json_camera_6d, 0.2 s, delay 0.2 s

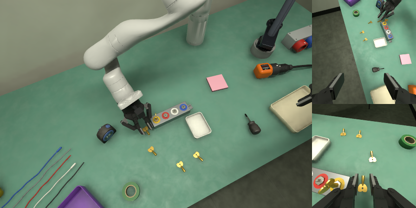R -46 90 721, 44 79 42, -79 57 -25, 26. L 368 38 429, -34 48 81, -13 -88 46, 85. Camera 728, -6 -46 -89
{"right": {"position": [-0.046, 0.090, 0.721], "rotation": [0.434, 0.221, -0.873, -0.785, 0.568, -0.247], "gripper": 0.026}, "left": {"position": [0.368, 0.038, 0.429], "rotation": [-0.931, -0.049, -0.363, -0.134, -0.876, 0.463], "gripper": 0.085}}

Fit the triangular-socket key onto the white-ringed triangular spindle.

{"right": {"position": [-0.042, 0.098, 0.739], "rotation": [0.409, 0.244, -0.879, -0.808, 0.544, -0.225], "gripper": 0.013}, "left": {"position": [0.368, 0.038, 0.429], "rotation": [-0.931, -0.049, -0.363, -0.134, -0.876, 0.463], "gripper": 0.085}}
